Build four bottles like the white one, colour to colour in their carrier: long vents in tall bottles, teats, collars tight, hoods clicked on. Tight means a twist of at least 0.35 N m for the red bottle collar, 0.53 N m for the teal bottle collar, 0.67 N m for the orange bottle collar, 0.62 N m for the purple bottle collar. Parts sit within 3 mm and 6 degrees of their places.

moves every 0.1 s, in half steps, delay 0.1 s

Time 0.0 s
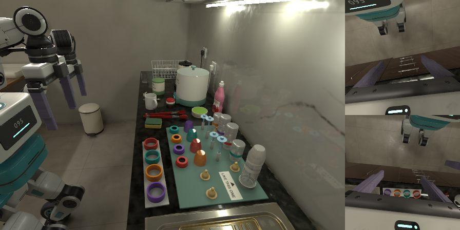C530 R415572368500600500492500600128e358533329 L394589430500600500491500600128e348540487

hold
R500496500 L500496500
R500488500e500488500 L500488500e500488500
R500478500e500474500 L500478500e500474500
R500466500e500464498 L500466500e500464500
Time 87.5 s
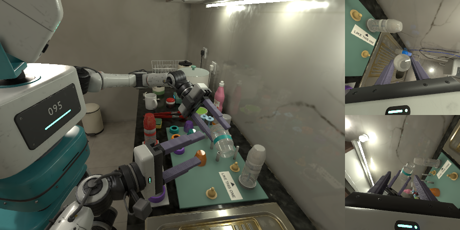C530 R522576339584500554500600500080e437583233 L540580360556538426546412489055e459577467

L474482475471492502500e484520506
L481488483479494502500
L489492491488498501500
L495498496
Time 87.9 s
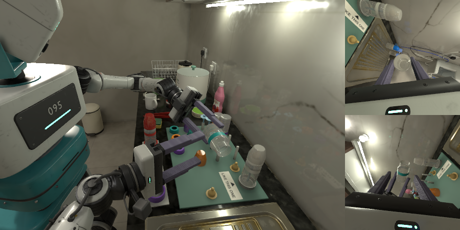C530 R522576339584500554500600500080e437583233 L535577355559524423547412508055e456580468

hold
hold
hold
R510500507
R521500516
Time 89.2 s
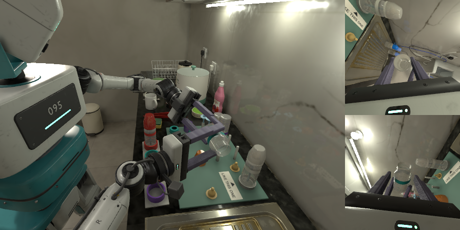C530 R538576350584500554500600500080e450584246 L535577355559524423547412509055e456580468

hold
R500500500498500499469
hold
R500500500500500500500
hold
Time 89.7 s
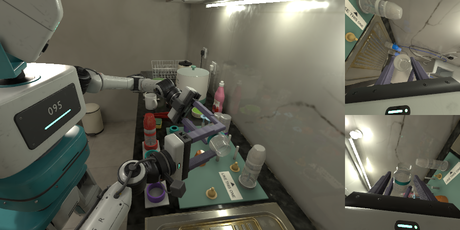C530 R538576350584500554500600499059e450584246 L535577355559524423547412509055e456580468

hold
hold
R500500500500500500493 L500498500500500500520
R500500500500500500504
hold
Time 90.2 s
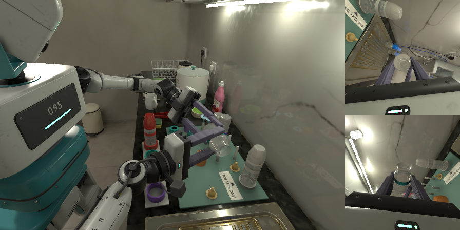C530 R538576350584500554500600500055e450584246 L535577355559524423548412509055e456580468

L500500500
hold
hold
L499500502
L497500516
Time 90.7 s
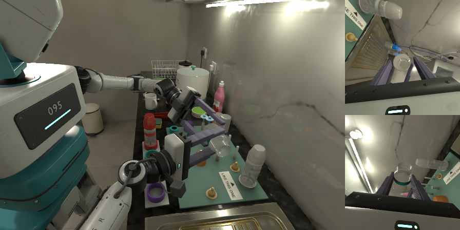C530 R538576350584500554500600499055e450584246 L535577355559524423547412509075e456580468

L494500532
L489500550506506501500
R497500501 L486502560515510500497
R493504506497498497500 L491504555523514502500
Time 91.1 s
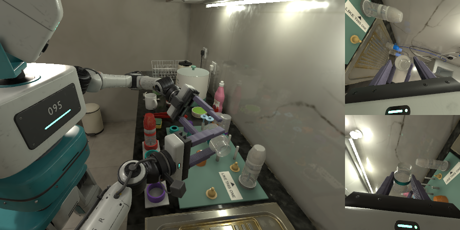C530 R538576350584500554500600499055e450584246 L533577363557527422548412504075e450574475

R486510511493494492492 L497512545529520504500
R475516522484488486500 L505520537531522503500
R466524533478486481490 L511528534530522502483
R459528537475484478500 L514532533530522502500
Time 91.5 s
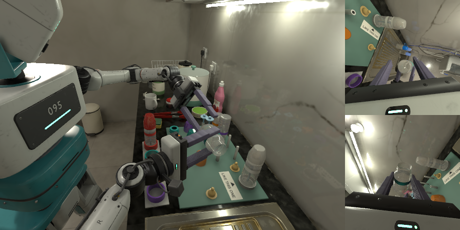C530 R534579354581499559508599491055e449585245 L533580373545545423548415479062e451571475

R459528538475482478500 L516534533531522503491
R457528538475482478500e503494499 L517534536531522503500
R457528538474484480500e504492500 L518534537531520503492
R458528536474484480500e505494502 L518534537531520503500
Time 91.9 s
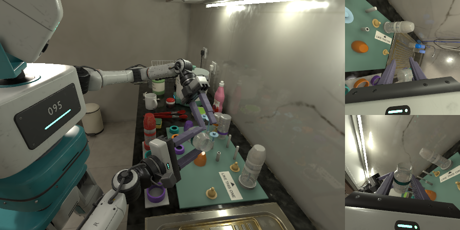C530 R524585362572498569527593474055e449585246 L537587381531563429544424452038e459569469

R457530538475482478500e507492503 L517532536532520501492
R459530537475482478500e508492506 L518532539532520501500
R459528537475482478500e510488507 L517532540530520502500
R457530538474482480500e514484508 L517532540530520502500
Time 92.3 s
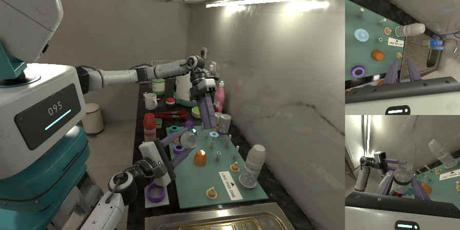C530 R515591370563501578546580462055e451583247 L541594389519579441535439429030e466566462

R458530536474484480500e517480510 L518532539531520503500
R458530536475484478500e520476514 L519530539532520501500
R458530536475482478500 L519530539532520501500
R458532534474482480500 L519530541531520503500
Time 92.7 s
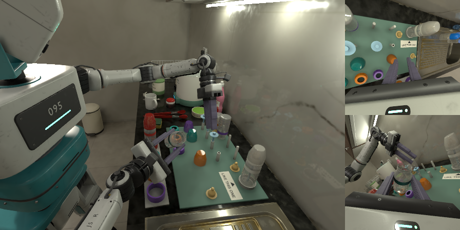C530 R506598379553507584563563455055e455579250 L545601398510591459523458412030e473562454

R458532534474482480500 L519530541531520503500
R458532534475484478500 L520528542530522501500
R458532536475484478500 L520526542530522501500
R458532536474482480500 L521528540530520501500
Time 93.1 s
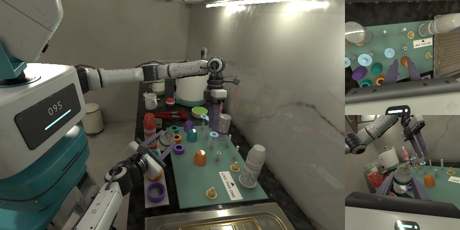C530 R496605386544516588578542454055e461572256 L549608407503598480508480402030e479558444

R458532534472482479500 L520526538530518502500
R459532532472484479500 L514518528523514502500
R459532532475484478500 L509510519513508499500
R463536529475484478500 L504504511507504499500
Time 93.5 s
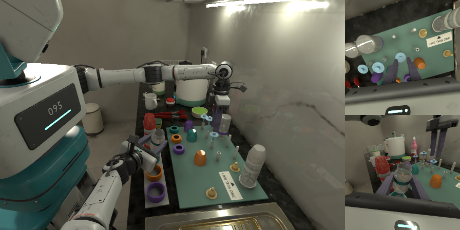C530 R487612394536527589589519458055e467561267 L553612414500600498496498400030e481556437

R472538523476484480500
R484536510482488487500 L501500498500500500500
R495528502490494493500
R498516499495498496500
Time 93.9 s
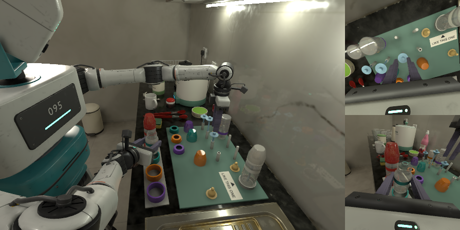C530 R482620398531537588594501466055e469556275 L553613415500600500495500400030e482556436

hold
hold
hold
R501506498502500501500 L500514500
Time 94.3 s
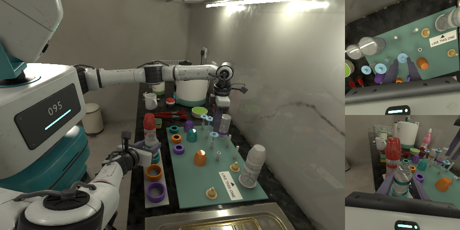C530 R482622398531537587594499466055e469556276 L553613415500600500495500400030e482556436

R501512498 L501528498
R501514498 L501532498
R500512500 L501530498
R500512500 L500518500
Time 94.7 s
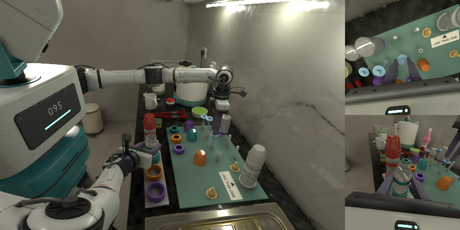C530 R482624397531537588594500466055e469559275 L553618415500600500495500400030e482559436

R500514500 L500506500
R500520500 L500500500
R500526500
R499526502
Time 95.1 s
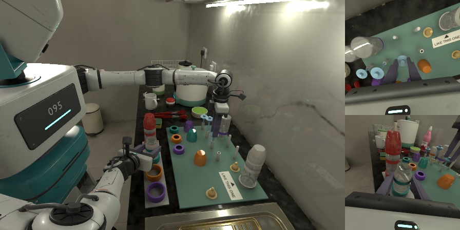C530 R483628397531537588594500466055e469564275 L553620415500600500495500400030e481560437

R499522502
R500512500
hold
hold
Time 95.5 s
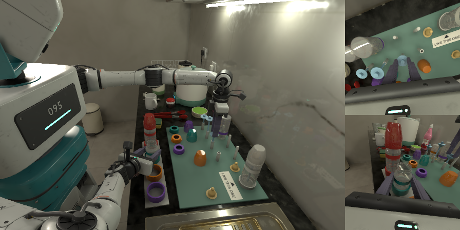C530 R482631397531537588594500467055e469567275 L553620415500600500495500400030e481560437

L500500500500500500479
hold
hold
hold
hold
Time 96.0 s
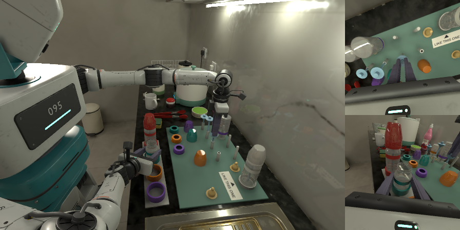C530 R482631397531537588594500467055e469567275 L553620415500600500495500400013e481560437

hold
L500498500500500500496
L500484500
L500464500
L501440498
L496424498
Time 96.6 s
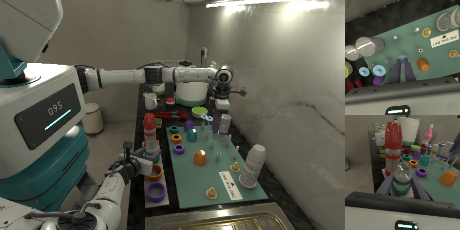C530 R482631397531537588594500467055e469567275 L553612415501600500495500400013e482556436

L480420495500506500500
L461428489500510500500
L434452481499512502500
L412476476501512503500e467490568
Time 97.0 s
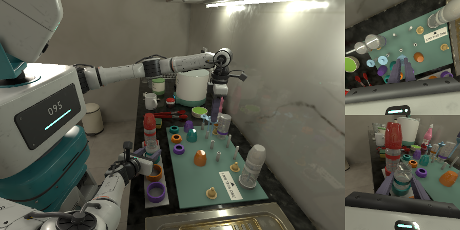C530 R482631397531537588594500467055e469567275 L545597412501600500489500401013e479551443

L400486473499512502500e458478573
L395488470498512504500e462480560
L395488470498512504500e465480548
L397488471498512504500e466480542
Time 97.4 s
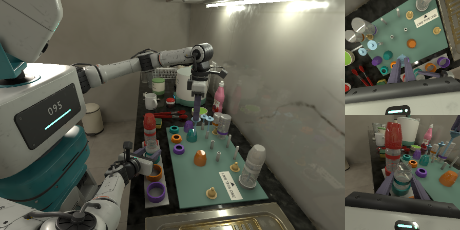C530 R482631397531537588594500467055e469567275 L523594406502600501480501402013e470546457

L395488470498512504500
L396488468498512504500
L398486469501514503500
L398488469501514503500
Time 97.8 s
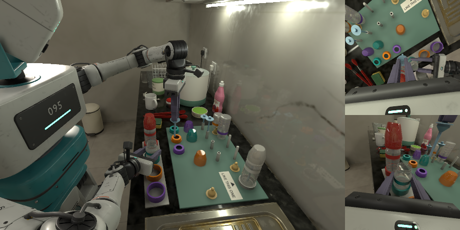C530 R482631397531537588594500467055e469567275 L500591400501600501470501405013e465544463

L398492469498512504500
L405502473498512504500
L440534482499510502500
L477570492
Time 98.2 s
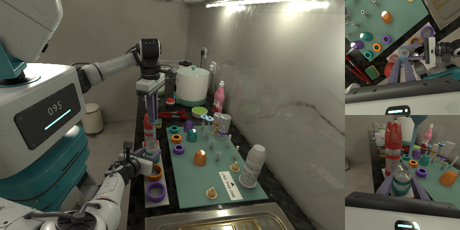C530 R482631397531537588594500466055e469567275 L481593395502600501462501408013e463545465

L497588497e495530511
L501586498
L500566500
L500546500
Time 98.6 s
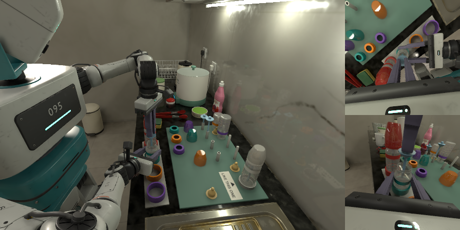C530 R482631397531537588594500466055e469566275 L481611395500600500462500408013e462551467

L500524500
L500508500
hold
hold
L501506498
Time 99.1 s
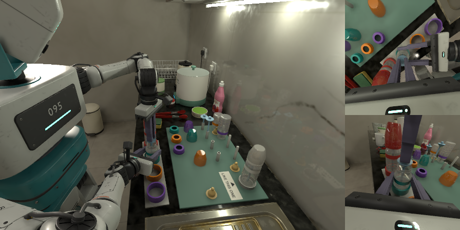C530 R482631397531537588594500466055e469566275 L481614395500600500462500408013e462553467

L503514497498500499500
L503516499
L500514500500500500513
L500510500
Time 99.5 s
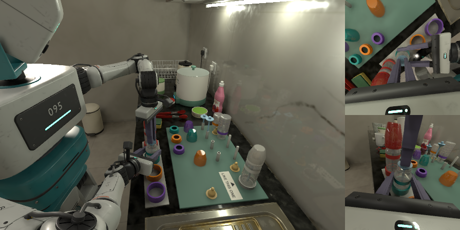C530 R482631397531537588594500466055e469566275 L481617394501600500462500408013e462554467

hold
L500500500
L500496500
L500482500
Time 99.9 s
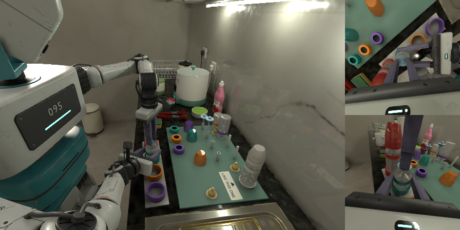C530 R482631397531537588594500466055e469566275 L481617394501600500462500408026e462554467

L506470496499502497505
L532476477496508494500
L564490454495512491505
L584508441495514491500
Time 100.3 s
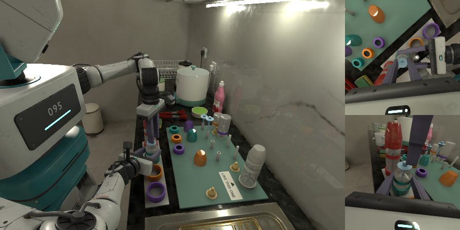C530 R482631397531537588594500466055e469566275 L488613389504600497457499410036e466553463

L590518437493514490506
L592522436492514488500e538508449
L593522434492514488500e536506444
L593522434494514489500
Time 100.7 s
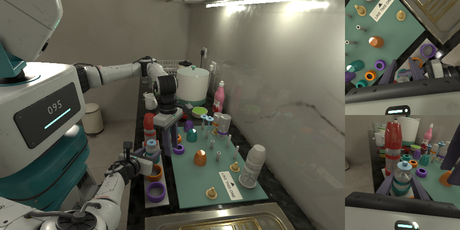C530 R482631397531537588594500466055e469566275 L508617375511599492447499415042e475554451

L593522434494514489500
L593520434492514488500
L590520435492514488500
L590522435492514488500
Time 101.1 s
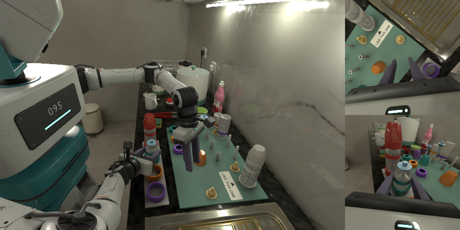C530 R482631397531537588594500466055e469567275 L528621360516598486439499421042e482558436

L586524440492512488500
L557528460493510490500
L528528482496508494500
L511520494498504495500
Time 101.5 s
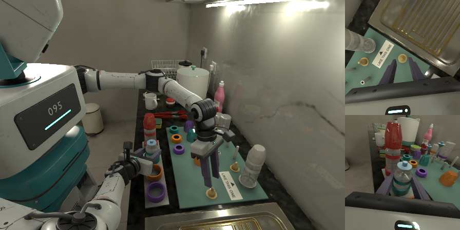C530 R482631397531537588594500467055e469567275 L540627351520596481432499426042e484562426

hold
hold
hold
L500512500
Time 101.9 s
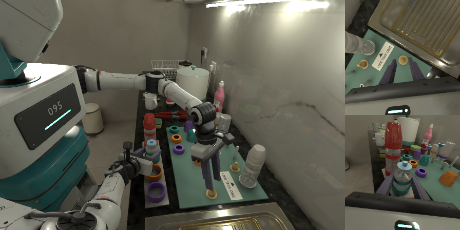C530 R482631397531537588594500466055e469567275 L541628351522596480432500427042e484563427

L501528498
L501542498
L502548501
L502542501
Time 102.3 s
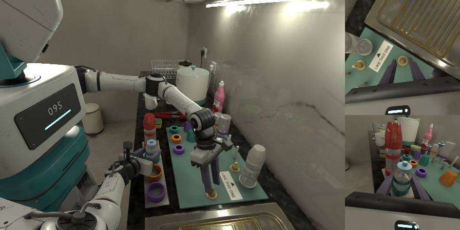C530 R482631397531537588594500466055e469567275 L541636351522596480432500427042e484566426

L500532500
L500516500
L500506500
hold
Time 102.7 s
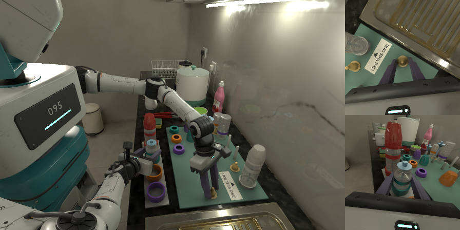C530 R482631397531537588594500466055e469567275 L541640351522596480432500427042e483569426

L500500500500500500478
hold
hold
hold
hold
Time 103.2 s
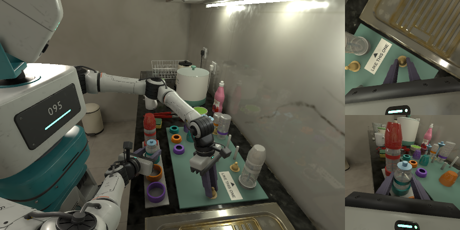C530 R482631397531537588594500466055e469567275 L541640351522596480432500427025e483569426

hold
L500498500
L500484500500504500500
L494470504500508500500
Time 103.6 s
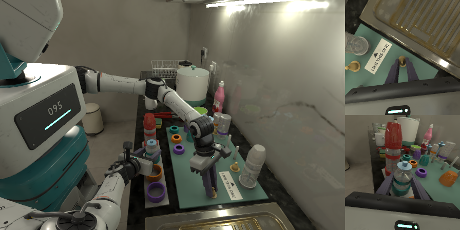C530 R482631397531537588594500466055e469567275 L541639351522596480431500427021e484568426

L471460520500518500500
L445458539500530500500
L429460551499536502500
L420462556499536502500
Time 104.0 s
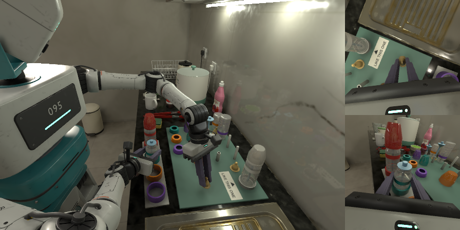C530 R482631397531537588594500466055e469566275 L531630358518595476418500442021e480564439

L419462558500538500500e462480584
L417464557502538501500e458480578
L417464557501538503500e458480569
L416464559501538503500
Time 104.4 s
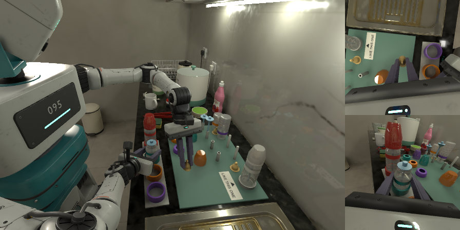C530 R482631397531537588594500467055e469566275 L513622371511595472406501467021e471560457

L418464560501538503500
L418462560501538503500
L416464559501538503500
L419464558501538503500
